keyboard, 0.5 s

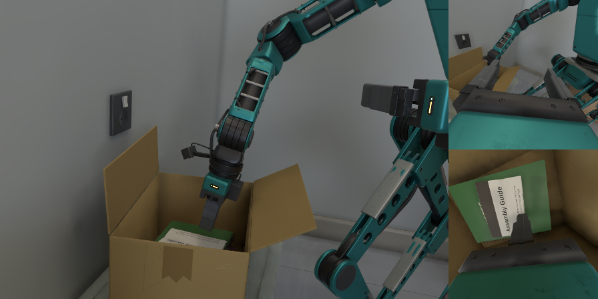R -2 390 789, -20 98 5, 26 0 96, 0. L 236 55 502, -16 7 99, 99 -2 16, 94. Camera 811, 2 27 96, 100 -9 0

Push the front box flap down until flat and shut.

R> d17 r85 w7 i3 j12
